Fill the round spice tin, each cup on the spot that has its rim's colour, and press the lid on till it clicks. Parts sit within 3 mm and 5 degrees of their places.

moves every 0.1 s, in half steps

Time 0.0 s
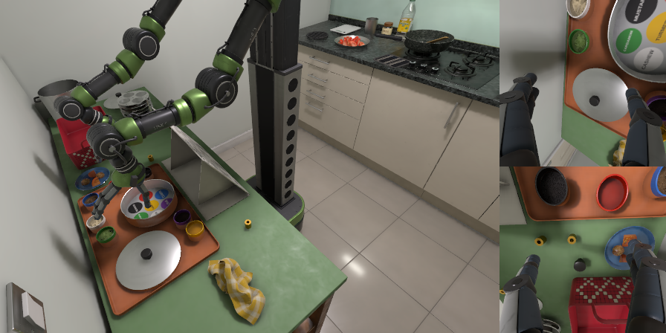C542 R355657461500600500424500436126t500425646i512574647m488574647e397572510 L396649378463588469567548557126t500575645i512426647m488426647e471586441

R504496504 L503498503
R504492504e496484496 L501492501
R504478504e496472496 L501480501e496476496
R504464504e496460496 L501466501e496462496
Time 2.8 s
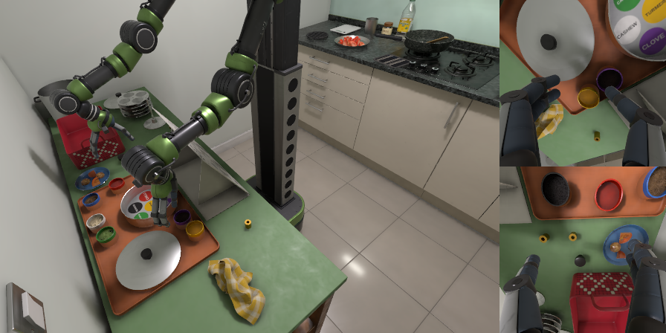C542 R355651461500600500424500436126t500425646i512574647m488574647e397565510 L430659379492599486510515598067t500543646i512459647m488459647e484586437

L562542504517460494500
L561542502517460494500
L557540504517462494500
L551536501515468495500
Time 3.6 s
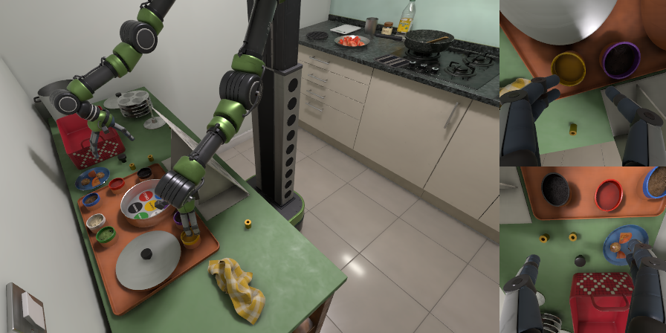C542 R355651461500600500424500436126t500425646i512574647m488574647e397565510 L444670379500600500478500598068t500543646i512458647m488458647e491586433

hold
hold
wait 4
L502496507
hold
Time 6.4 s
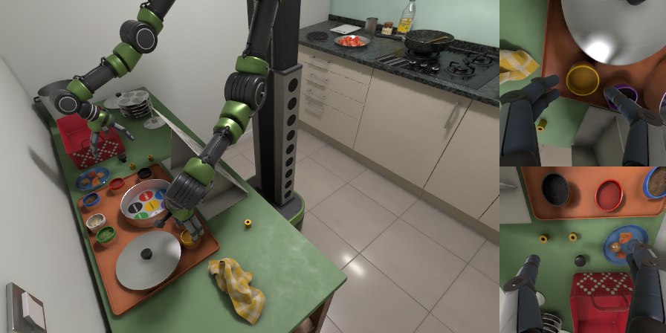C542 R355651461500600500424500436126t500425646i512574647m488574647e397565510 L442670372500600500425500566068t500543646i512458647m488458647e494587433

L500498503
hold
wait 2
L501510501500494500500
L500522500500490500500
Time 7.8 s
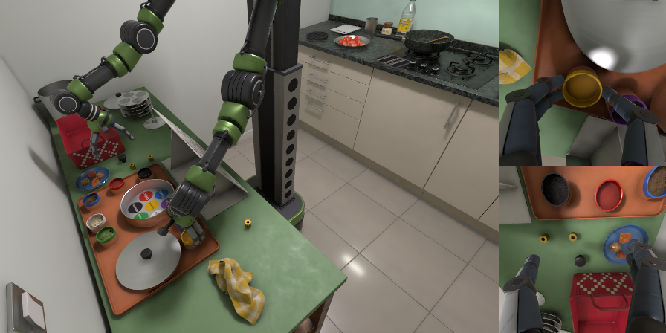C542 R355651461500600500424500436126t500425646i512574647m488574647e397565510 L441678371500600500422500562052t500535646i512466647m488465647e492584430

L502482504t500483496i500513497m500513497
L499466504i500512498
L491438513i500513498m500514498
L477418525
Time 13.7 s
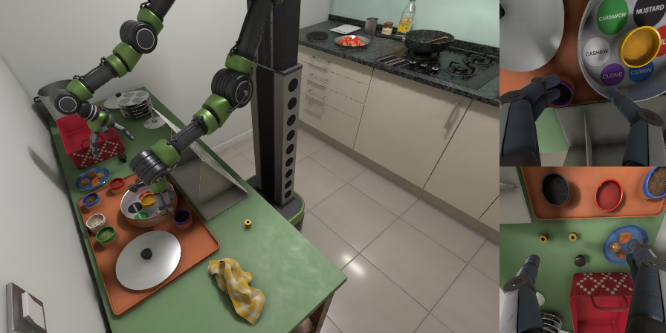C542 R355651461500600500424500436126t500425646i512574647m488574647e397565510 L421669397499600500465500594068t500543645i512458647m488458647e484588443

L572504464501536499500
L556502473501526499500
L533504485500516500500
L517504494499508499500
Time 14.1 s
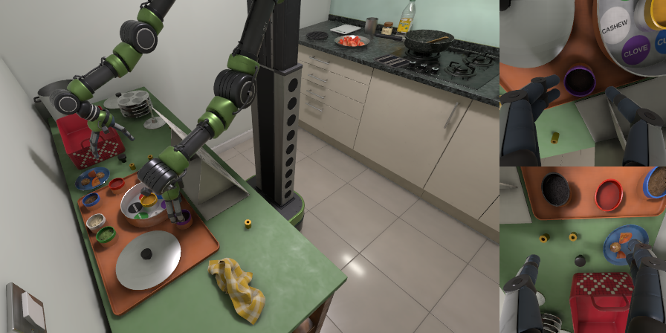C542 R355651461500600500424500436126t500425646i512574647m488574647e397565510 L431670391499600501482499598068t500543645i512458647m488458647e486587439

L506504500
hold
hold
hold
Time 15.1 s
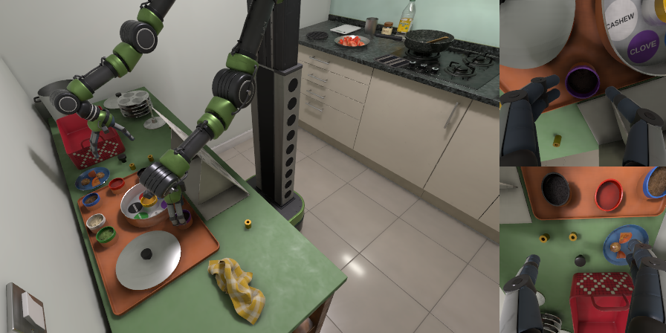C542 R355651461500600500424500436126t500425646i512574647m488574647e397565510 L432673391500600500483500599068t500543645i512458647m488458647e485586437

L501530501t500491500i500508500m500508500
L503520503t500498500i500501500m500501500
L502508504t500493499i500505499m500505499
Lt500495500i500505500m500505500
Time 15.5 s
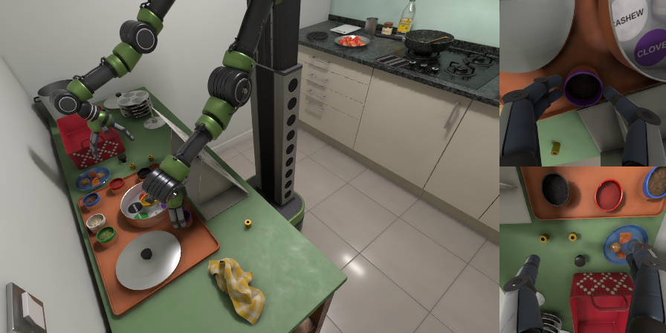C542 R355651461500600500424500436126t500425646i512574647m488574647e397565510 L431678391500600500483500599060t500539645i512462647m488462647e483583435

Lm500505500
Lt500496500i500505500m500505500
L503490503t500498500i500502500m500502500
L503476503t500492499i500506499m500506499
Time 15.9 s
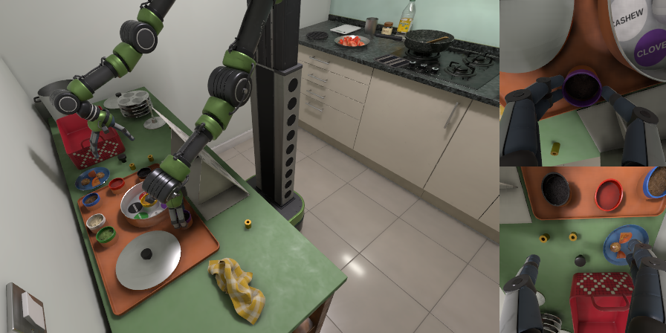C542 R355651461500600500424500436126t500425646i512574647m488574647e397565510 L431678391500600500483500599053t500535645i512465647m488465647e483583435

L496450510t500486497i500510498m500510498
L484422523499504501500t500484497i500512498m500512498
L465416544500510500500t500484496i500513497m500513497
L444430568500518500500i500513498
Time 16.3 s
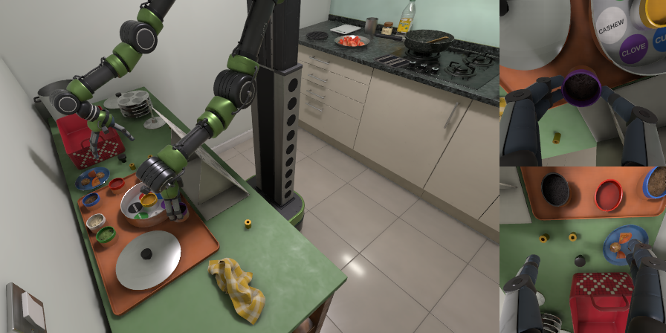C542 R355651461500600500424500436126t500425646i512574647m488574647e397565510 L429667394499600500485500599050t500533645i512466646m488466647e486588441

L428456586500522500500
L420480595500526500500
L426492585500522500500
L444498566500518500500
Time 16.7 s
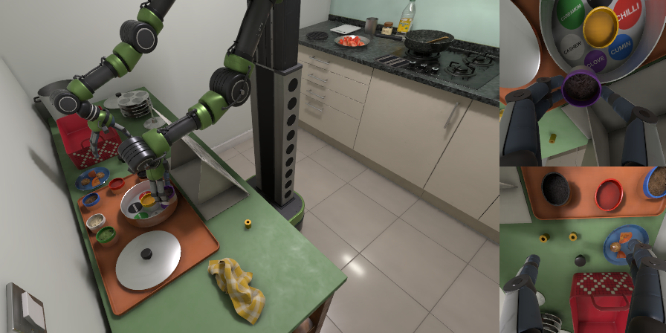C542 R355651462500600500424500436126t500425646i512574647m488574647e397565510 L416662408500600500499500600050t500533645i512466647m488466646e480589447

L466502542
L485504522500506500500
L497506509
hold
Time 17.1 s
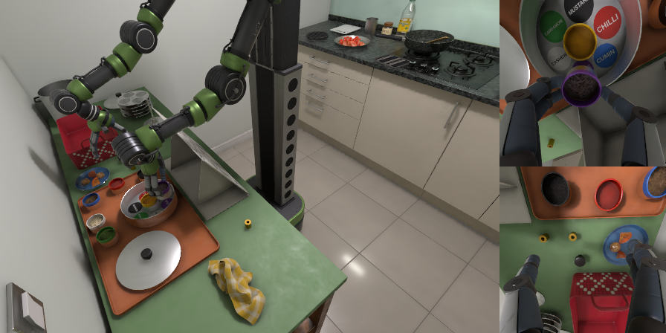C542 R355651461500600500424500436126t500425646i512574647m488574647e397565510 L412663413500600500504500600050t500533645i512466647m488466646e478588449

hold
hold
L500502506
L502510507
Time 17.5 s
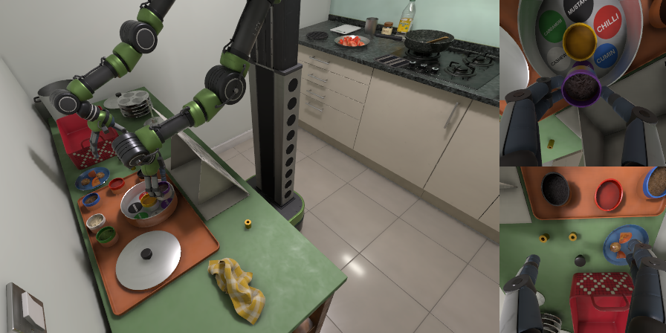C542 R355651461500600500424500436126t500425646i512574647m488574647e397565510 L412664413500600500504500600050t500533645i512466647m488466646e477588449

L502526507
L502542504
L501550501
L501550501
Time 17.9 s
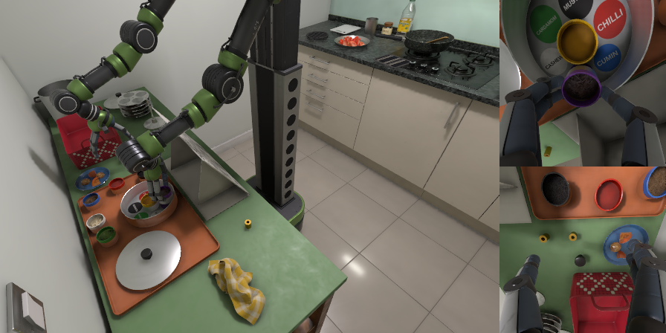C542 R355651461500600500424500436126t500425646i512574647m488574647e397565510 L411671414500600500504500600050t500533645i512466647m488466646e476586447

L503540503
L503528503t500489498i500510499m500510499
L503516503t500496500i500503500m500503500
Lt500501500i500499500m500499500
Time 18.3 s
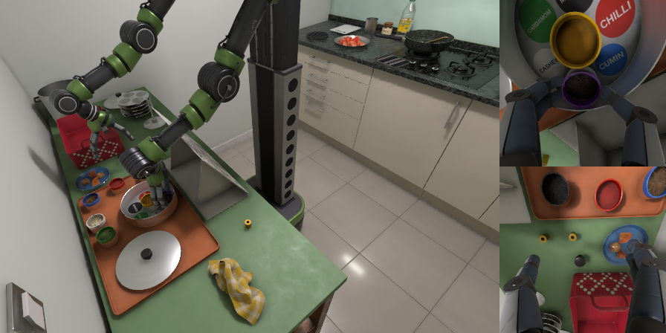C542 R355651461500600500424500436126t500425646i512574647m488574647e397565510 L412676414500600500504500600052t500534645i512465647m488465647e473584445

L501500501t500502500i500498500m500498500
Lt500503500i500497500m500497500
Li500497500
L503498503t500502500i500498500
Lt500502500i500499500
Lt500502500
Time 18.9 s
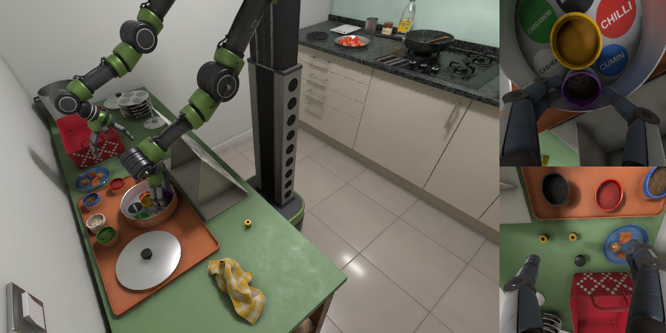C542 R355651461500600500424500436126t500425646i512574647m488574647e397565510 L411677414500600500504500600058t500537645i512462647m488462647e473583445

R506496503500502500500t500508500i500492500m500492500 L504490501
R506496500500508500500t500512500i500488500m500488500 L506474500501498501500
R510496493500516500500t500511500i500489500m500489500 L512454487501494501500
R514496485500528500500t500510499i500490499m500490499 L523432464500490500500
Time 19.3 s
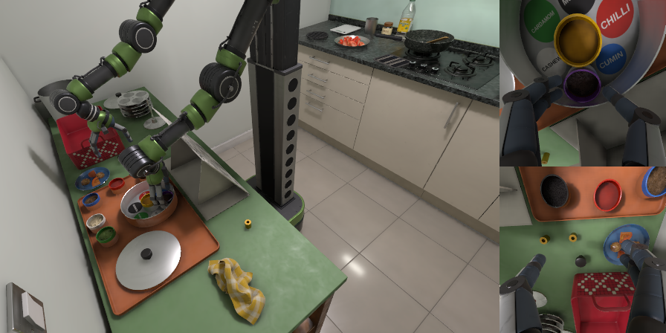C542 R355651461500600500421500439110t500436646i512563647m488563647e396564510 L412673413500600500503500600060t500538645i512462647m488462647e475585446

R518494481499536501500t500511500i500489500m500489500 L538426439500484500500
R520496478500542500500t500511500i500489500m500489500 L549432415500478500500
R520496475500544500500t500512500i500488500m500488500 L559446402500474500500
R520496472500546500500t500511500i500489500m500489500 L561454393500472500500
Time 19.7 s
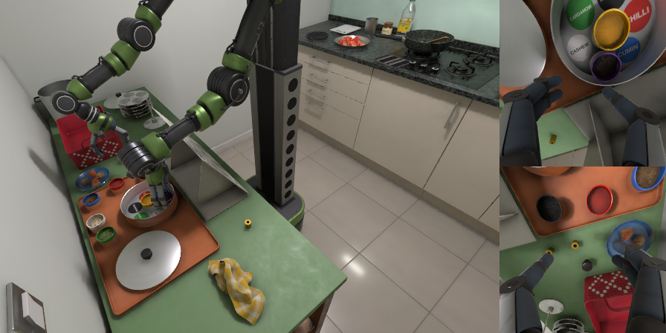C542 R357651456500600500409500458084t500449646i512550647m488550647e396562508 L419662400499600500491500600060t500539645i512462647m488462647e481587443

R520496472499546501500t500503500i500498500m500498500 L563458392500472500500
R520496472499546501500t500514499i500489500m500489500 L563460395500470500500
R520496475499546499500t500502500i500498500m500498500 L562460396499470499500
R520494475499546499500t500514498i500488499m500488499 L560460397499472499500
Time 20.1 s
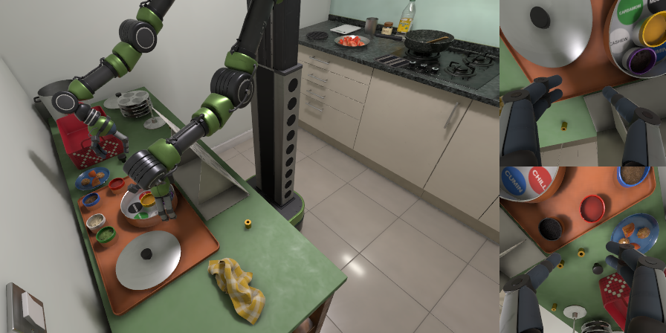C542 R360651451500600501402500481067t500458646i512542647m488542647e397564509 L428656384499600501477499597060t500539645i512462647m488462647e485584434

R520494475500546500500t500497500i500501500m500501500 L554464410499476499500
R520496472499546501500 L542474432500482500500
R520498472499546501500 L527484459500488500500
R519496474497546500500 L512490481
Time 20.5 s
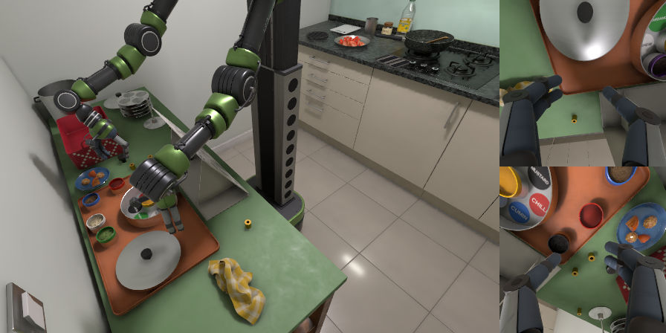C542 R363651445499600501401499512066t500458645i512541647m488541647e400569510 L437651368499600501463499593060t500539645i512462647m488462647e487578425

R518496475499546499500
R516496474499546499500
R516498474500544500500
R516498474499542501500
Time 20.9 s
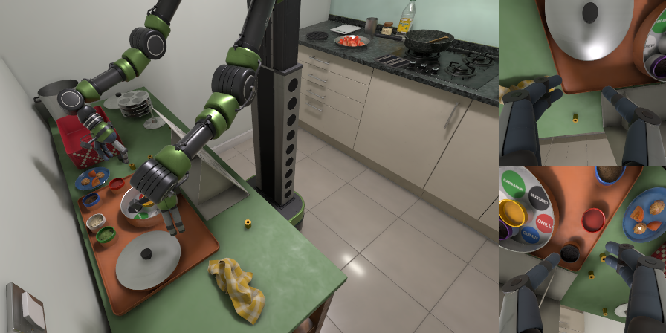C542 R366651440500600501408500538067t500457645i512541647m488541647e403572511 L437650367499600500462499592060t500539645i512462647m488462647e487578425

R516498477499536501500
R514498485499528501500
R508496491500518500500
hold
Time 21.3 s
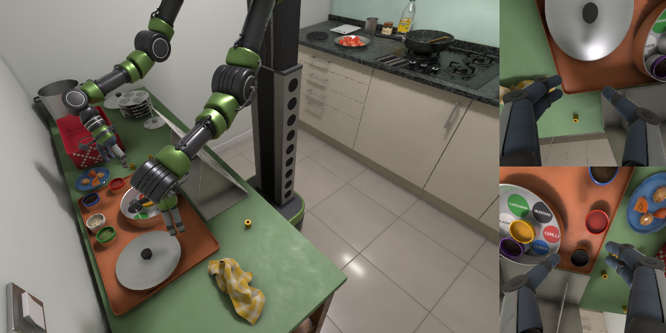C542 R368651436500600501416499554067t500457645i512541647m488541647e406575512 L438651367499600500462499592060t500539645i512462647m488462647e487578425

hold
hold
hold
hold
R502498507
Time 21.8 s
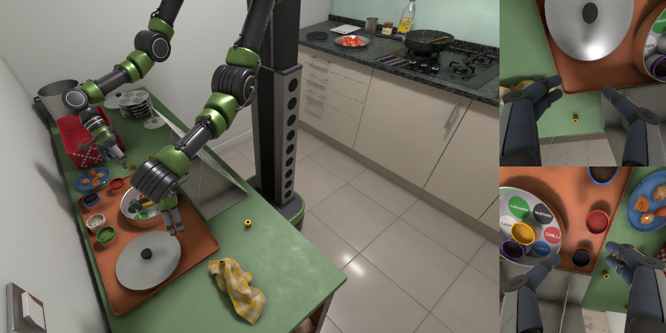C542 R368651436500600501417499556067t500457645i512541647m488541647e406575512 L437651367500600500462499592060t500539645i512462647m488462647e487578425

R503496508 L500496506
hold
hold
hold
hold
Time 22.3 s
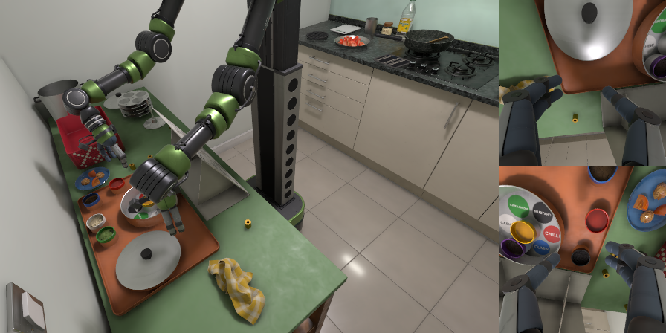C542 R368650437500600501417499556067t500457645i512541647m488541647e406576513 L437650367500600500462499592060t500539645i512462647m488462647e487578425

R499498504
R496498507 B499500502
R495498509499502501500 B499499504
R492496512 B498499505
R489496515500504500500 B498499506
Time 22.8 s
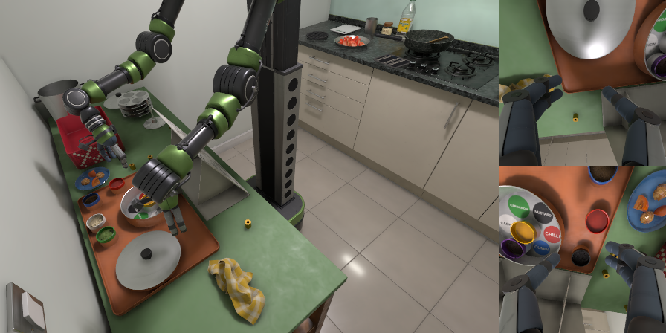C542 R368651436500600501417499555067t500457645i512541647m488541647e407576513 L439650367499600500461499592060t500539645i512462647m488462647e488578425

R485496516500504500500 B497499508
R482498516500506500500 B497499510
R479498519500506500500 B497499511
R475498521500506500500 B496498512
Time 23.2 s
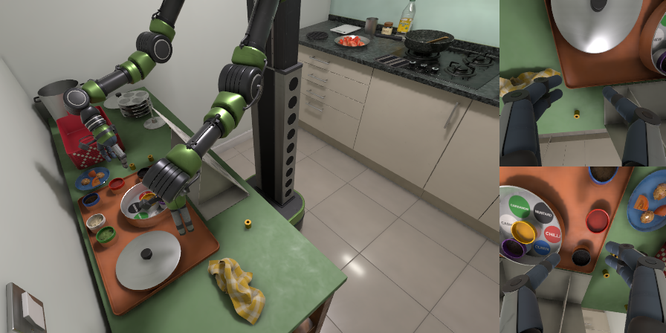C542 R369650436500600501417499556067t500457645i512541647m488541647e407576513 L444650367499600500459499591060t500539645i512462647m488462647e492578426

R473498524500506500500 B495498514
R470498527500506500500 B495498515
R467498529500508500500 B495498516
R464498530500508500500 B495497517
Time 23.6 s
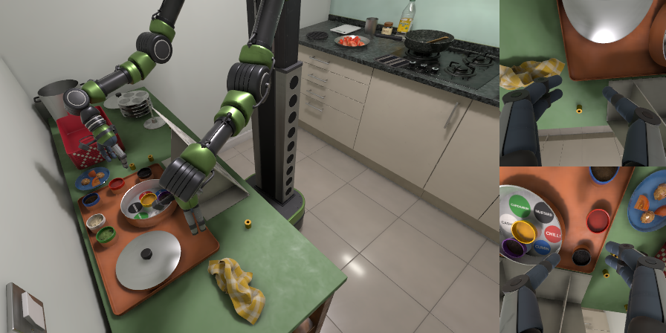C542 R369650436500600501417499555067t500457645i512541647m488541647e407577513 L453650366499600500455499589060t500539645i512462647m488462647e498578428

R463498531500510500500 B494497518
R461498532500510500500 B494497520
R459498535500510500500 B493497521
R457498537499510501500 B493497521
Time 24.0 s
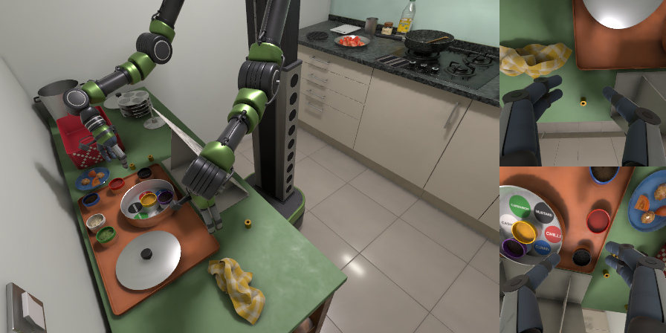C542 R369650436500600501417499555067t500457645i512541647m488541647e407577513 L464650367499600500450499586060t500539645i512462647m488462647e505578430

R455498537499512501500 B493497522
R453498538500512500500 B493497523
R450498538500512500500 B492496524
R449498540500512500500 B492496524
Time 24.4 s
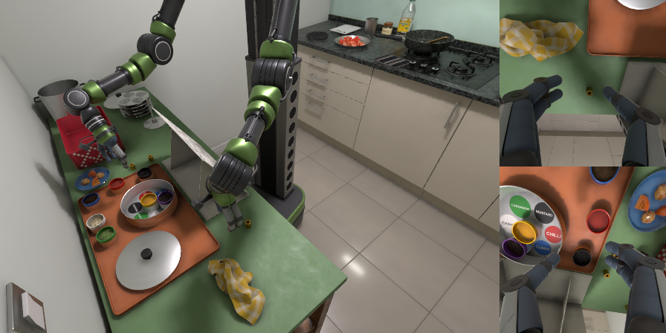C542 R369650436500600500417499555067t500457645i512541647m488541647e407578513 L477650368499600500444499583060t500539645i512462647m488462647e514578434

R448498541500512500500 B492496524
R448496541500512500500 B492497525
R448498541500512500500 B492496525
R449498540500512500500 B492496525
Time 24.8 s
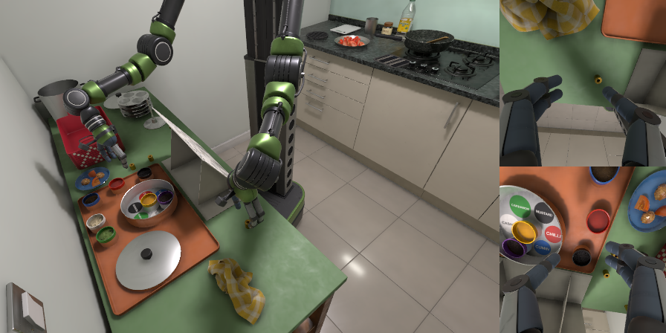C542 R369650436500600500417500555067t500457645i512541647m488541647e407579513 L491650370499600500438499579060t500539645i512462647m488462647e523578439

R448498541500512500500 B492496525
R446498543500514500500 B492497526
R449498543500514500500 B492496526
R449498543500512500500 B492496525
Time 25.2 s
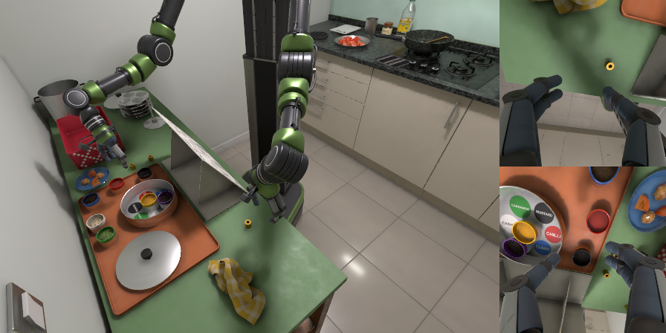C542 R369650436500600500417500555067t500457645i512541647m488541647e407579513 L505650373499600500432499574060t500539645i512462647m488462647e532578444

R449498540499512501500 B492496524
R449498540499512501500 B492497524
R450498538500512500500 B492497524
R450498538500512500500 B492497524
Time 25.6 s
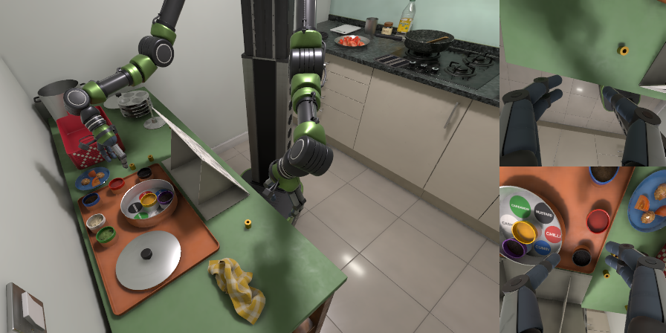C542 R369650436500600500417500555067t500457645i512541647m488541647e407580514 L518650377499600500427499569060t500539645i512462647m488462647e540578450

R452498537500512500500 B493496523
R455498537500510500500 B493497522
R456498535500510500500 B493497520
R457498534501510501500 B493497519
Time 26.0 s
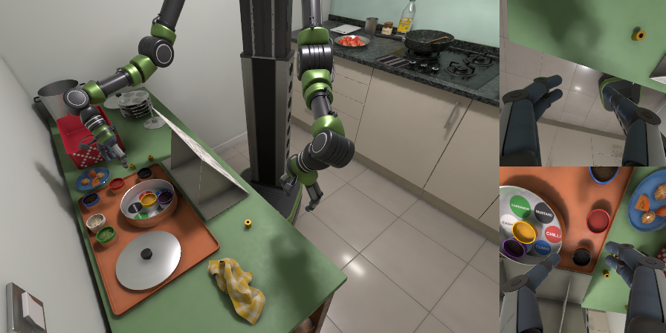C542 R368650436500600500417500555067t500457645i512541647m488541647e407581514 L530650382499600500423499564060t500539645i512462647m488462647e547578456

R460498531501510501500 B494497519
R463498531500508500500 B494497519
R466498528500508500500 L500498503 B495498517
R468498525500508500500 B495498515
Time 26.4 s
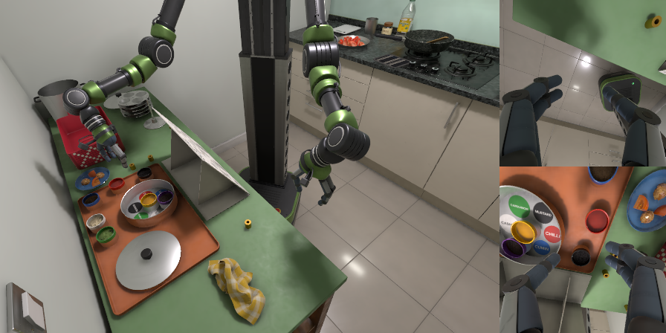C542 R368650437500600500417500555067t500457645i512541647m488541647e407581514 L539650386499600500420499560060t500539645i512462647m488462647e552578461

R470498524500508500500 B496498514
R474500522500506500500 B496498513
R475498521500506500500 B496498512
R479498519500506500500 B496499510
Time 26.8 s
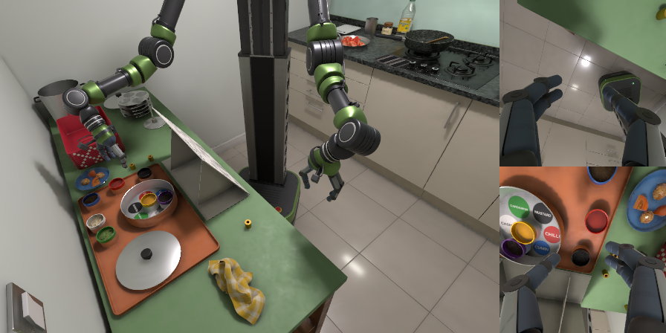C542 R368650437500600500417500556067t500457645i512541647m488541647e407581514 L546650390499600500417499556060t500539645i512462647m488462647e556578465

R482498516 B497499509
R485498516499504501500 B498499507
R488498510 B498499506
R492498509 B499499504
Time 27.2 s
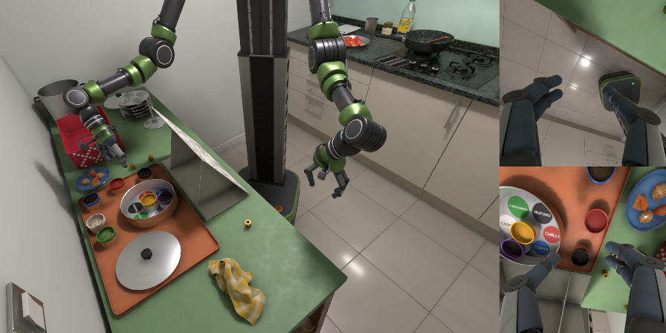C542 R368650437500600500417500556067t500457645i512541647m488541647e407582514 L550650392499600500416499554060t500539645i512462647m488462647e558578467

R495498506500502500500
hold
R503500503 B499500501
B499500502
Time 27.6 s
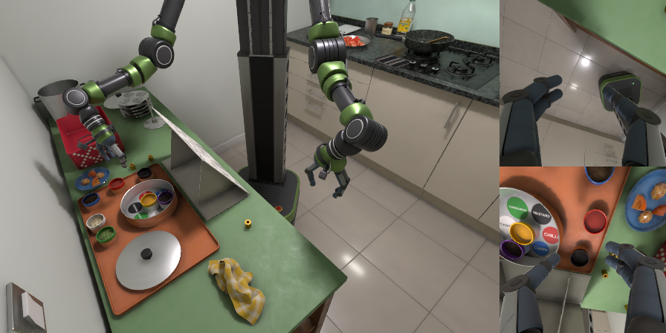C542 R367650437500600500417500556067t500457645i512541647m488541647e407582514 L550650392499600500416499554060t500539645i512462647m488462647e558578468

R503496506 B499499503
R497496509 B500499504
R492498512500502500500 B500499505
R491500513 B499499506
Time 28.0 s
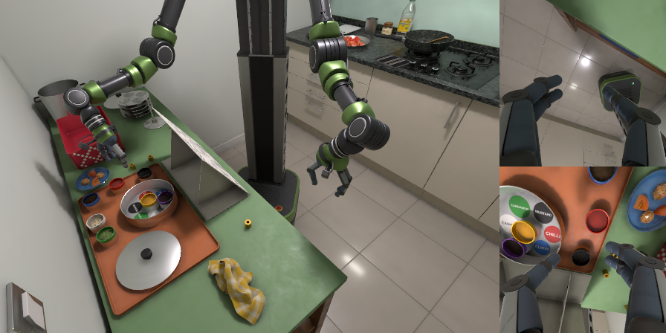C542 R368650437500600500417500556067t500457645i512541647m488541647e407582514 L552650393499600500415499553060t500539645i512462647m488462647e559578469

R489498515500504500500 B499498507
R486498517500504500500 B499498508
R485496519500504500500 B499498509
R484498520500504500500 B498498510
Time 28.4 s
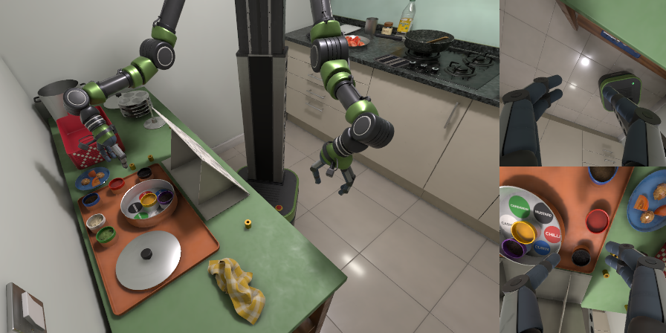C542 R368650436500600500417500555067t500457645i512541647m488541647e407583514 L555650395499600500414499551060t500539645i512462647m488462647e561578471

R484498523500506500500 B498497511
R481498526500506500500 B498497512
R480498528500506500500 B498496513
R477498528500506500500 B498496514
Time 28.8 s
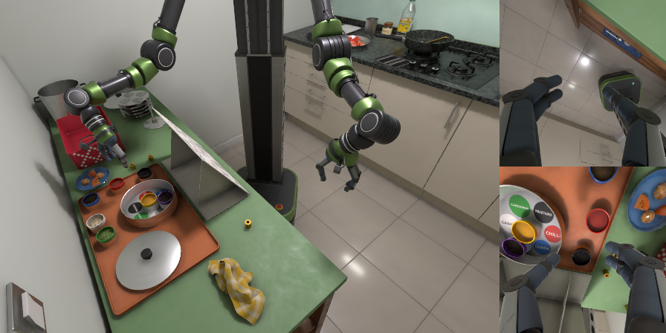C542 R369650437500600500417500555067t500457645i512541647m488541647e407584514 L560650397499600500413499549060t500539645i512462647m488462647e563578474

R476498529500508500500 B498496515
R473500532500508500500 B498497516
R473498532500508500500 B498496516
R473498535500508500500 B498496517
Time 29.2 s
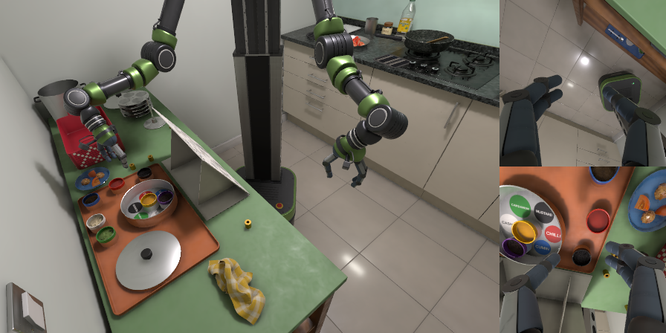C542 R369650436500600500417500555067t500457645i512541647m488541647e408586514 L567650402499600500410499544060t500539645i512462647m488462647e566578478

R470498535500510500500 B498495518
R467498538500510500500 B497495519
R466498539499510501500 B497495520
R465500541500510500500 B497495521
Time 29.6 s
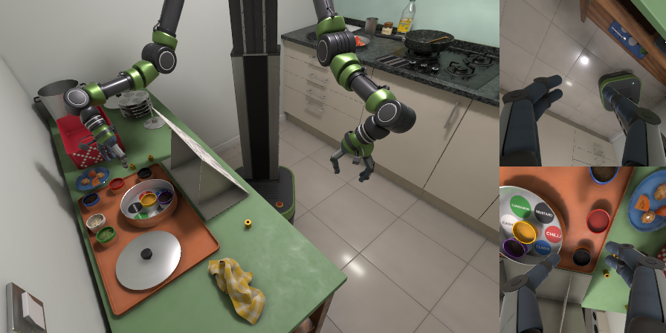C542 R369650436500600500417500555067t500457645i512541647m488541647e408587514 L573650406499600500408499540060t500539645i512462647m488462647e569578483

R466498542500510500500 B497495521
R465498541501510501500 B497494522
R462498544501510501500 B497494522
R461498545500510500500 B497494523
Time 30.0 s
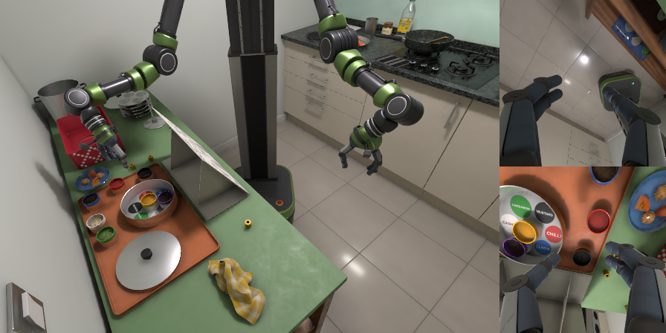C542 R369650436500600500416499555067t500457645i512541647m488541647e408589514 L582650414499600500406499533060t500539645i512462647m488462647e573578489

R459500547500512500500 B497495523
R459498547500512500500 B497494524
R461498548500512500500 B496494524
R461498548500512500500 B496494525
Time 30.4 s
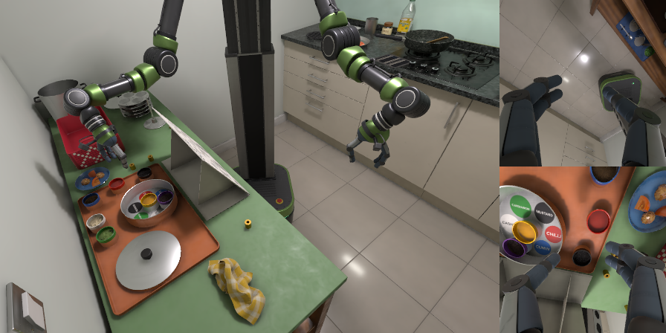C542 R369650436500600500416500555067t500457645i512541647m488541647e408591513 L591650421499600500404499526060t500539645i512462647m488462647e576578496

R459498550500512500500 B497494525
R456498550500512500500 B497493525
R455498548500512500500 B496493525
R456500550500512500500 B496494526
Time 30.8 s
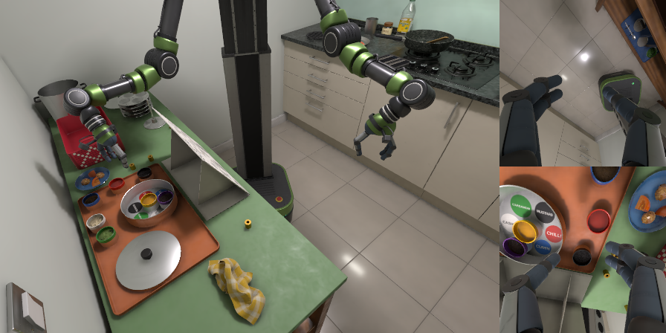C542 R369650436500600500416500555067t500457645i512541647m488541647e409592513 L599650430499600500402499519060t500539645i512462647m488462647e579578503

R455498551500514500500 B497494526
R458498551501514501500 B497494526
R458498551501514501500 B496493526
R456498550501512501500 B496493526
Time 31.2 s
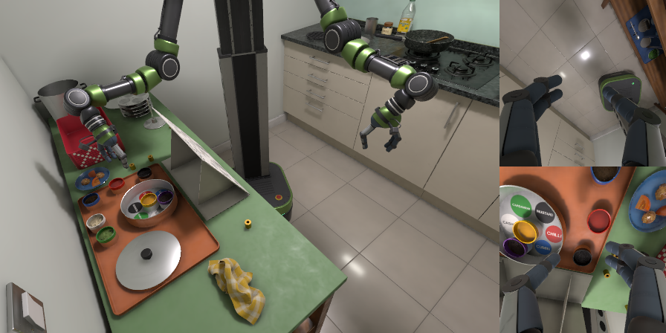C542 R369650436500600500417500555067t500457645i512541647m488541647e409594512 L607650440499600500401499512060t500539645i512462647m488462647e581578511

R455498551500512500500 B496493526
R454498550499512501500 B497494526
R455500551499512501500 B497494525
R458500551500512500500 B497494525
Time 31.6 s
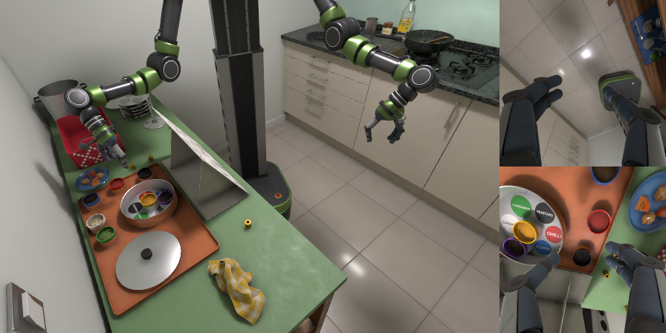C542 R369650436500600500416500555067t500457645i512541647m488541647e410595512 L614650451500600500400500504060t500539645i512462647m488462647e583578520

R459498550500512500500 B496494525
R458498548500512500500 B496494525
R458498548500512500500 B496493525
R458498548500512500500 B497493525
